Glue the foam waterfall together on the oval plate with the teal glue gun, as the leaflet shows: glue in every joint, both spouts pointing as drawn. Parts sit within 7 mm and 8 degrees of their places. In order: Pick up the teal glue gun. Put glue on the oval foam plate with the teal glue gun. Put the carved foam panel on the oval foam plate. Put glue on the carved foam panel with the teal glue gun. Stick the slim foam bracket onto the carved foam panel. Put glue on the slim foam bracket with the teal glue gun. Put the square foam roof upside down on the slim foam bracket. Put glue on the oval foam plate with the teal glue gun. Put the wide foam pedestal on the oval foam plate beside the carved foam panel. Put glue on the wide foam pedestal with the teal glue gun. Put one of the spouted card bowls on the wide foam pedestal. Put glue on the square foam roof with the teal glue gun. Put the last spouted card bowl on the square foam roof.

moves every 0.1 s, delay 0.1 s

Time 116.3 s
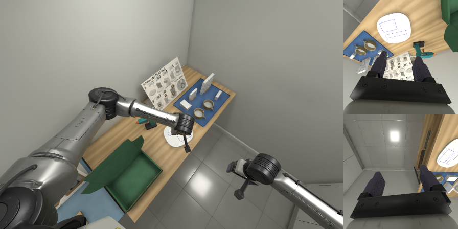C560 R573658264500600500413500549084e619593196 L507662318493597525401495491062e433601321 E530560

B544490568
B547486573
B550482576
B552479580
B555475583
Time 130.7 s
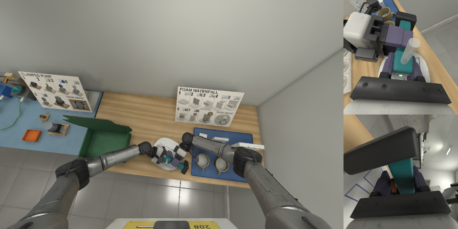C569 R503717249449539423480408466051e578645250 L497715257582551473450539423032e401644238 E500569

R511500495 L513499494
R511500495 L513499493
R511499494 L513499493
R510499495501500500533 L511499494
R506500497 L508499496
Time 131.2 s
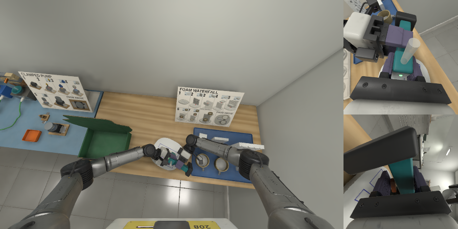C569 R508717250448539424480408466051e582644251 L502714258581551472449539423032e402645243 E500569

hold
hold
hold
hold
hold
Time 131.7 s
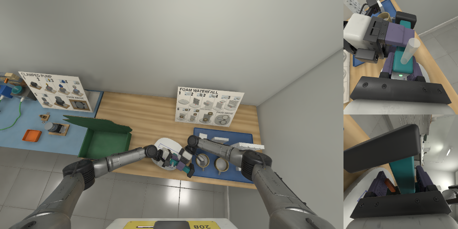C569 R510717245449540424481408465077e584644247 L504715253582551472450539423032e404646238 E500569

hold
hold
hold
R508494510
R515489521 L500498499
R521486529502498498500e512486516 L500491497
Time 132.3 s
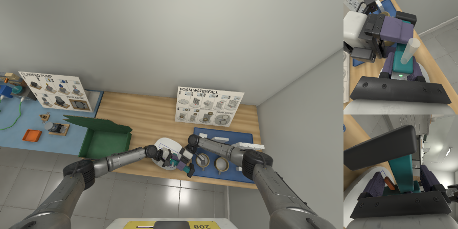C569 R511715248449540424481408465084e585644248 L504715253582551472450539423032e404646238 E500569

R521486528505496496500e513483518 L499482494498499500500
R525487524508494493500e519480517 L497478494494497503500
R531488520511493490500e523478515 L498477498490495506500
R538488517513492489500e528475512 L501475505486494507500
R543486516513491489500e530473509 L502472513485493508500
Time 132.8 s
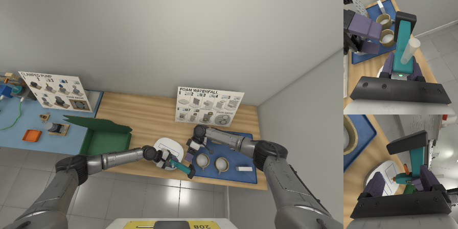C569 R527708261463558427473418449084e597632257 L504704252579554471453525416032e398640245 E500569

R548486514512491490500e533472506 L503470521485493509500
R551486514512492490460 L505469527485493509500
R554486512512492490460 L506467534484492508500
R554486511511492490460 L507467538485492508500
R554487509511492491500 L507467542485493508500
